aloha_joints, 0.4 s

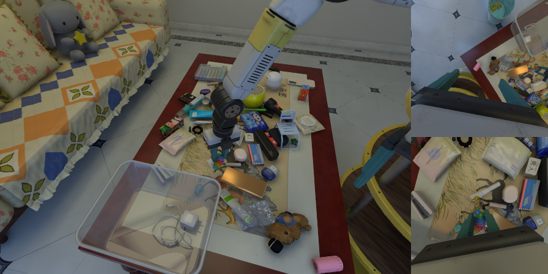R joints 42 69 4 80 -36 26 89, 539 -524 601, -1 -9 -100, -99 14 0, 29. L joints -32 34 -1 109 -11 42 40, 505 -91 920, 0 0 -100, 0 -100 0, 110. Camera 838 -101 1243, -34 -60 -72, -87 50 0
[-0.556, 0.599, -0.015, 1.897, -0.193, 0.739, 0.692, 1.00, 0.737, 1.208, 0.077, 1.391, -0.628, 0.458, 1.552, 0.26]

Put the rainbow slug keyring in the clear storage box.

[-0.556, 0.599, -0.015, 1.897, -0.193, 0.738, 0.693, 1.00, 0.742, 1.137, 0.093, 1.438, -0.615, 0.491, 1.538, 0.21]
